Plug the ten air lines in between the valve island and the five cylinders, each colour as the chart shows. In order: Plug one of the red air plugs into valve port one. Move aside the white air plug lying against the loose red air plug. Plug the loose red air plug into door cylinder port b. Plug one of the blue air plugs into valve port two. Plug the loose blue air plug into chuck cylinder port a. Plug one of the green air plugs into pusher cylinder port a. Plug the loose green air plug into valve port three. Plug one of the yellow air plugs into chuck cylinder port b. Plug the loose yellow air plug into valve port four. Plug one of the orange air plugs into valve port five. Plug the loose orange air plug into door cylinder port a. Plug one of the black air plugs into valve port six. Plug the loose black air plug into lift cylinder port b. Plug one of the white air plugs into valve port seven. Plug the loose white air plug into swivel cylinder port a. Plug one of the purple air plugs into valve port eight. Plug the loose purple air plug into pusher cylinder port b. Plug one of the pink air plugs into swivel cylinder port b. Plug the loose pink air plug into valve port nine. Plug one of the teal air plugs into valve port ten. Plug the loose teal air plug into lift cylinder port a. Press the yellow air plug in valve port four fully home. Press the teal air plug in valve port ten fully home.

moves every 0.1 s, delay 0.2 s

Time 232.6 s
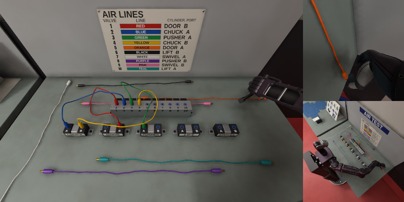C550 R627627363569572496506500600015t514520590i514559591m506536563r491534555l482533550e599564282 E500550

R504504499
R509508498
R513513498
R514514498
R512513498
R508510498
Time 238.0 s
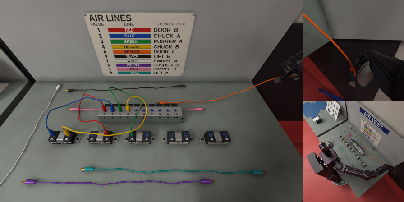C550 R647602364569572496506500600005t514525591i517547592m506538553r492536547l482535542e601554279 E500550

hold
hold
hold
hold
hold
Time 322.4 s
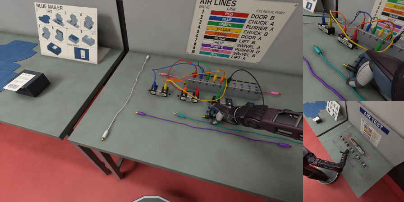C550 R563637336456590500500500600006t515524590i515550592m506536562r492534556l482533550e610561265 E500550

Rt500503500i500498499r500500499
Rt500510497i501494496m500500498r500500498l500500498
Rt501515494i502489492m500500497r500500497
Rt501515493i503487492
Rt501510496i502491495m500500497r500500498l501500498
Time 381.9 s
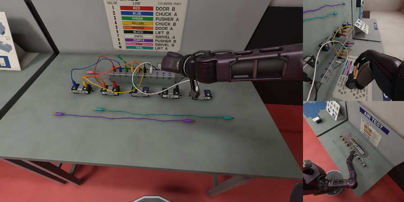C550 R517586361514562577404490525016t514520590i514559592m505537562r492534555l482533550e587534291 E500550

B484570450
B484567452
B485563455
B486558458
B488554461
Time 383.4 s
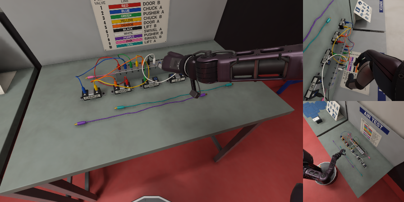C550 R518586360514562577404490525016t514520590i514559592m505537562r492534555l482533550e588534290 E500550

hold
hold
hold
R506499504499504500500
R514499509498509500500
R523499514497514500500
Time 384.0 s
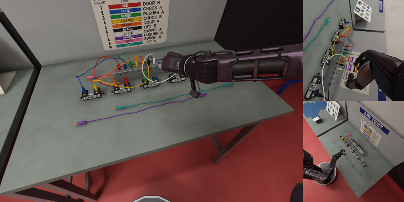C550 R518586361514562577404491525016t514520590i514559592m505537562r492534555l482533550e588534291 E500550

R529499517497518500500
R531499518497519501500
R531499519497520501500
R530500519497520500500e498504503
R529502517497519500500
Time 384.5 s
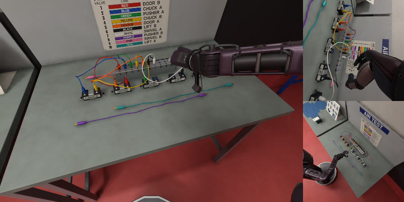C550 R532586368532566567414491550016t514520590i514559592m505537562r492534555l482533550e587533290 E500550

R528508514496519500500
R526514511497520500500
R521523505497520500500
R517530500498519500500
R513537495498517500500e491517511
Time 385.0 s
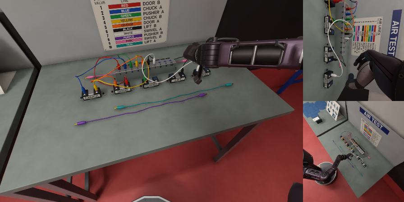C550 R547591375552570549435495576016t514520590i514559592m505537562r492534555l482533550e585537294 E500550

R508541491498516500500
R505542489498515499500
R505543488499514499500
R505543488499514499500
R505541488499514500500e486525510
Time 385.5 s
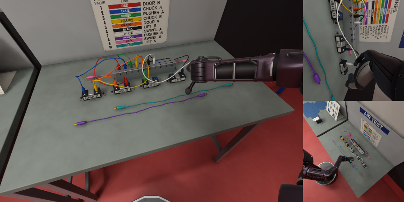C550 R552608372562572531457498590016t514520590i514559592m505537562r492534555l482533550e581545298 E500550

R503532491499511500500
R501522493499507500500
R500511496
hold
hold
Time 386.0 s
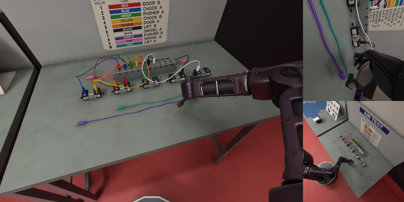C550 R555627367567572516476500597016t514520590i514559592m505537562r492534555l482533550e576556302 E500550

R499499499
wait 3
R504503500
R509508501
R514513502
R515514503
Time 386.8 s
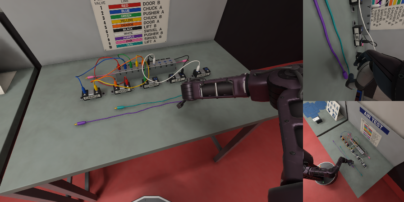C550 R557629367567572516476500597016t514520590i514559592m505537562r492534555l482533550e576557302 E500550

R512513502
R507511501
R503508500e502510498
R502505500e502510498
Re504507497
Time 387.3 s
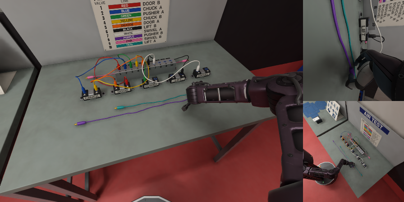C550 R562635368567572516476500597016t514520590i514559592m505537562r492534555l482533550e578562301 E500550

hold
hold
Rt500504500i500495500
hold
Ri501495500
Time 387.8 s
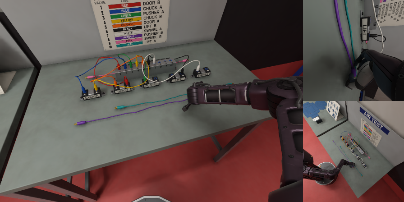C550 R562635369567572517476500597015t514520590i514558591m505537562r492534555l482533550e579563300 E500550

Rt501503500i501495500
Ri501495500
Rt500502500i500495500
Rt500502500i500495500
Rt500503500i501495500
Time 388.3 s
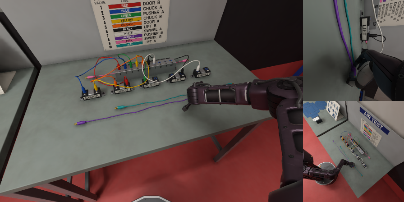C550 R562635369567572517476500597006t515525590i515551592m505537562r492534555l482533550e579563300 E500550

Rt500499500i500499499
Rt500506497i501493496m500500499r500500499l501500499
Rt502513493i503487492m500500497r500500497l501500498
Rt502517491i503483490
Rm500500497l501500498
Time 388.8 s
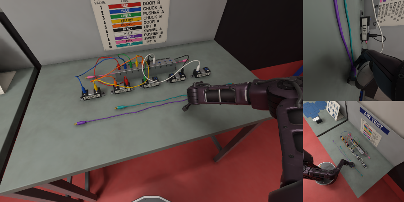C550 R562635369567572517476500597004t515527590i515549591m505537561r492534554l482533549e579563300 E500550

Rm500500497r500500498l501500498
Rt502517491i503483489r500500498
Rm500500497r500500498l500500498
hold
Rt502518490m500500498r500500498l500500498
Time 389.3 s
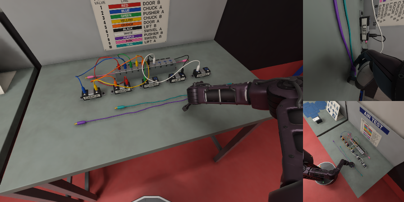C550 R562635369567572517476500597003t515527590i516549592m505537556r492533551l483533546e579563300 E500550

Rm500500498r500500498
R499498499
R499494499
R498480502498499502500
R494462505495497507500t502513493i503485491m500501499r499501499l500501499
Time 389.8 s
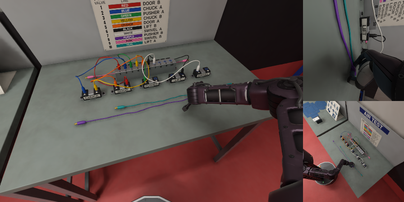C550 R562634368567572516476500597003t514527590i515549592m505537553r492533549l483533544e579563300 E500550

R490447508492496512500t501511495i502488493
R489442509490495514500t501509496i502489494e508460494
R489440511489494515500t501511495i501488493r500501499l500501499
R489439512489494516500t502509496i500490494
R489444509489495517500t502511495i499489493r500501499
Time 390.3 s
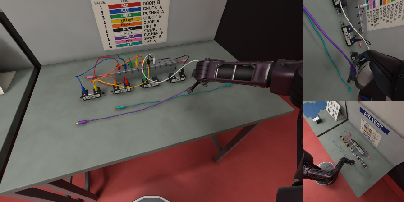C550 R559614372554583511470507595003t514528590i517549592m505538553r491534548l482534544e583551298 E500550

R489451505490497518500t503512494i498488492r500501500l500501500
R489463499491498519500t503508497i498491495r500501499
R490474494492500520500
R491482490492501520500r500501500
R492487488492502520500i502491495
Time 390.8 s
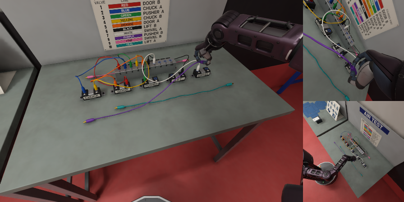C550 R552590374523597497461512591003t514527590i515548592m505538553r492536547l482535543e584540295 E500550

R493491487492503519500
R493495485492504519500e512505491
R493497484493504520500
R493499484493504520500
R493500483493504519500t501510495i501491494
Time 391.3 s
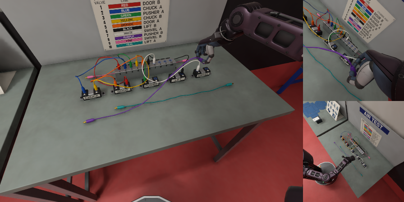C550 R548586367489598484462510592004t515527590i516548593m505538553r492536547l482535543e589543292 E500550

R494500483493505519500
R494500483493505520500t501509496i502491495
R493501483493504520500
R493501484494504518500
R494501486495503515500t501511495i502490494
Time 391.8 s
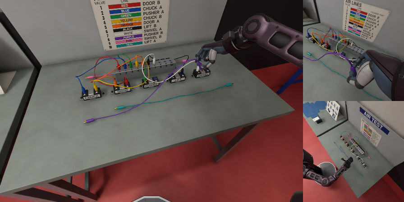C550 R544586359456586475465509593004t515527590i515548592m505538553r492536547l482535543e596550286 E500550

R496500490496502511500t501509496i501491495
hold
R498499498
hold
hold
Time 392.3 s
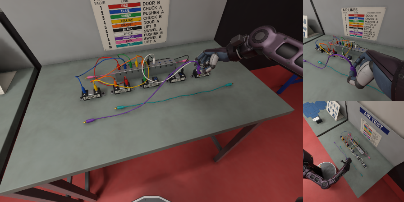C550 R542586355442577473467509594004t515527590i515548592m505538553r492536547l482535543e599553283 E500550

hold
hold
hold
B501499501
B504494507
B510486519
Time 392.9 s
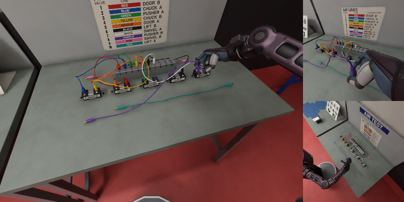C550 R542586355443577472467509594003t515527590i515548592m505538553r492536547l482535543e599553283 E500550

B518476532
B525467543
B531460552
B536454561
B539450567
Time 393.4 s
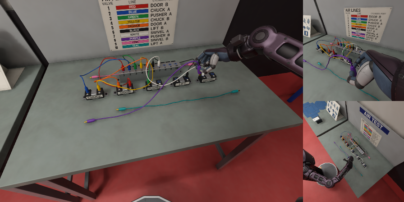C550 R542586355443577473467509594004t515527590i515548592m505538553r492536547l482535543e600553287 E500550

B541448570
B541448569
B541448569
B538452564
B533459556
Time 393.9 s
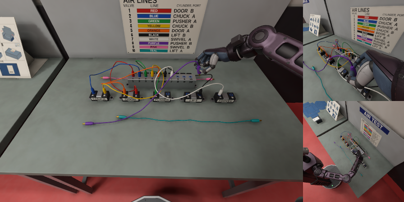C550 R542586355443577472467509594004t515527590i515548592m505538553r492536547l482535543e600553288 E500550

Rt500508497 B527465547
B521472537
B514481524
B506491512
hold
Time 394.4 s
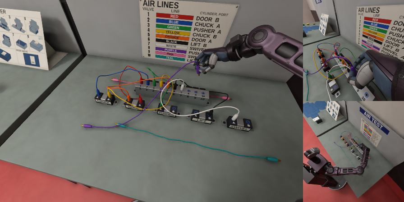C550 R541586355443577472467509594004t515527590i515548592m505538553r492536547l482535543e599553283 E500550

hold
hold
hold
hold
hold
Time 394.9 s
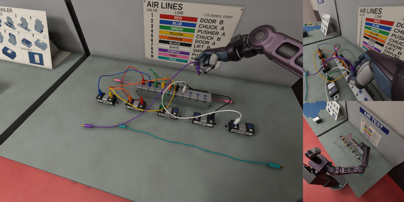C550 R542586355443577473467509594004t515527590i515548592m505538553r492536547l482535543e599553283 E500550

hold
hold
hold
R500510499500499503500
R501521500500499507500
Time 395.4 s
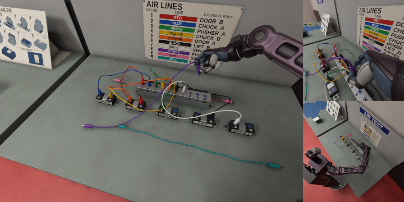C550 R542586355443577472467509594004t515527590i515548592m505538553r492536547l482535543e599553283 E500550

R501532502499498511500
R500537504499497512500
R498541505499496513500
R498540505500496512500t500509496
R498531504500497510500i502490494
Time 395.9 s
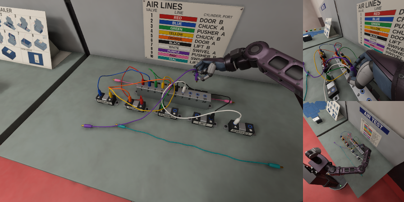C550 R542597356434569470463506593004t514527590i515548592m505538553r492536547l482535543e598562284 E500550

R498521502500498507500t501511495i503488493
R498510501t502513494i503487492
Rt501508496i502491494
hold
Ri502491495
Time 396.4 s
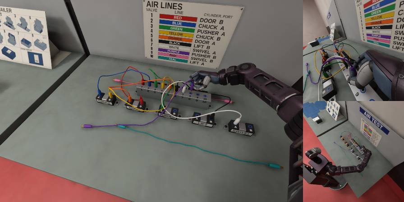C550 R542610358426558466458500591003t514527590i515548592m505538553r492536547l482535543e591574287 E500550

hold
hold
hold
hold
hold
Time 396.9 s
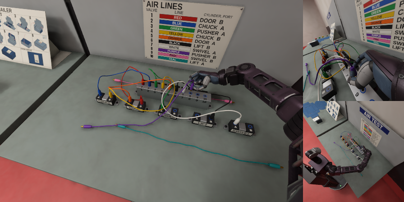C550 R542610358426558466458500591004t514527590i516548592m505538553r492536547l482535543e591574287 E500550

hold
R499501498498500500500
R499503497496500500500
R499505497496500500500
R499505497
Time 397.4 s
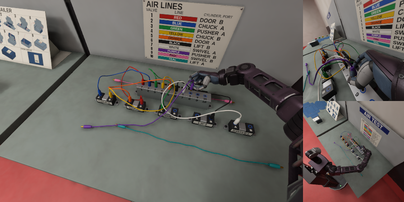C550 R542611358426558465459501591004t514527590i516548592m505538553r492536547l482535543e591574288 E500550

R499505498
R499505499
R499505500
R499505499e498506500
Re499506498
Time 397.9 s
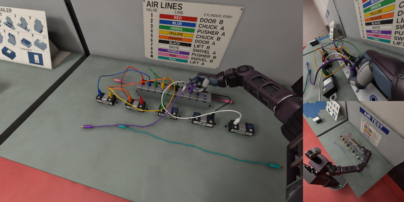C550 R542613357426557464459504591004t514527590i516548592m505538552r492536547l482535543e591575288 E500550

Rt502510496i502489494
Rt502512495i502488493
Rt502514494i500487491
Rt502515493i500486490
Rt503517492i503484489
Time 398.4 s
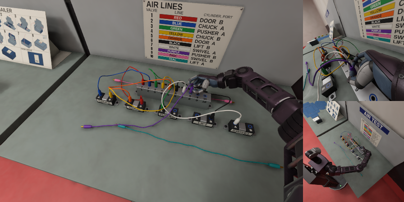C550 R542614357426557464459504591003t514527590i517548592m505538553r492536547l482535543e590577288 E500550

Rt503518491i504483488
R500501499i504483488
hold
hold
hold
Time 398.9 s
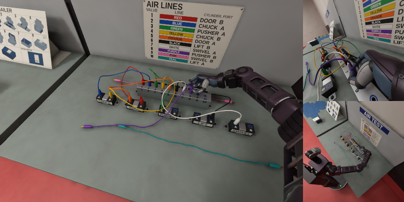C550 R542614358426557464459504591003t514527590i515548592m505538553r492536547l482535543e590577288 E500550

R501502499503500501500
R501503498507500503500t504521487i505480484
R502506498508500503500t504522486i505479483
R502509499507500503500
R501511500504500502500
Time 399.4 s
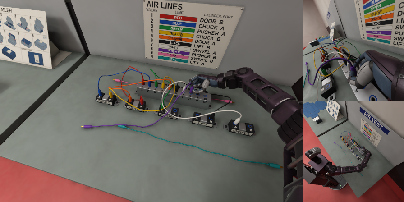C550 R542615358424557467458497591003t515528590i515548592m505538553r492536547l482535543e591579286 E500550

R501513500503500501500e495513499
R501513500
R501512499501500500500
R501509499t499521488
hold
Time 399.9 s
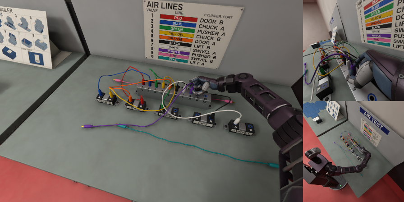C550 R542617358423556471459489590002t519528589i516548592m505538553r492536547l482535543e590583286 E500550

hold
R501505499497500498500
R500501499496500497500
R500498499495500497500
R500495498495500498500
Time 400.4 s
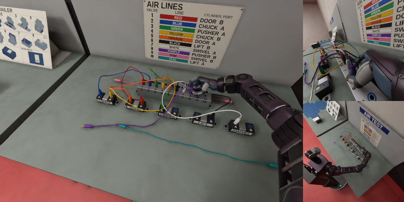C550 R542617358423557471458490590002t519529590i516548592m505538553r492536547l482535543e589583287 E500550

R500495498496500499500
hold
hold
Rt500516491i504482488
Rt500506498i501493497
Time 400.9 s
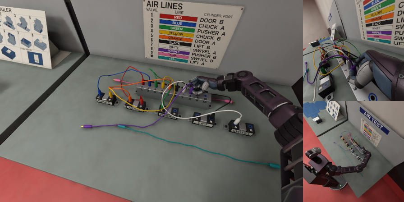C550 R542616357424557467458497591002t516529590i515548592m505538553r492536547l482535543e590581286 E500550

Rt500499500i500501500
Rt501497500i500503500
Rt501495500i500504499
Rt499490500i499510498m500499504r500498502l501498502
R499500499t499493500m500498506r500497503l500499502
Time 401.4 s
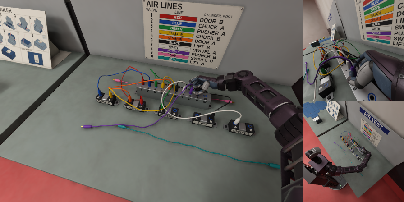C550 R542616357424556467458497591007t516525591i515552593m505538552r492536547l482535543e590580286 E500550

Rt499498500i499505500m500499507r500499505l500499504
R499499499m500500505r500500504l500499503
R504494501i500499500m500500504r500500503
R509488503500500499500m500500502l500500501
R512476505501501497500r500500502l500500501
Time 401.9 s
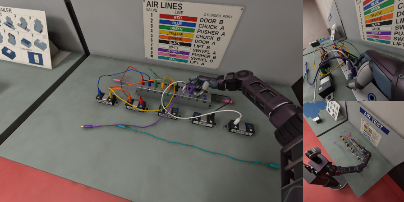C550 R543615358424557467458497591016t514520591i514559592m505536561r492534553l482533547e590580287 E500550

R510463505502501495500l500500501
R503450502503501492500r500500502l500500501
R495443498504501489500l501500501
R491447496504501488500l501500502e513466495
R491458496504501490500e509471496
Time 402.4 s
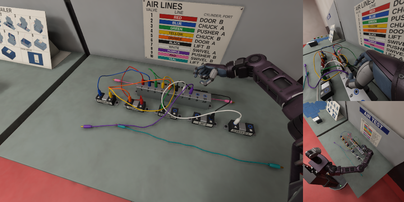C550 R546597360430565470459498591015t515520591i514559591m505536562r492534555l482533549e594570286 E500550

R495475498
R497490499501500498500m500500501
hold
hold
hold
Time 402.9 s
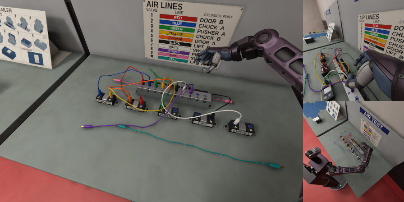C550 R544586359437573473460498592015t515520591i514559591m505536563r492534555l482533550e597562285 E500550

B497503500
B488511500
B476521499
B466530498
B461535498
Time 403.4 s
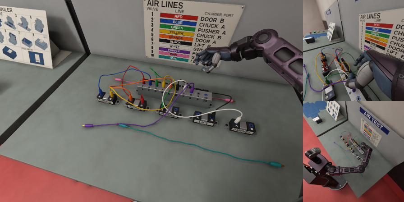C550 R543587358436572473460499592015t515520591i514559591m505536563r492534555l482533550e595562283 E500550

B461535499
B465531499
B475523499
B487512499
hold
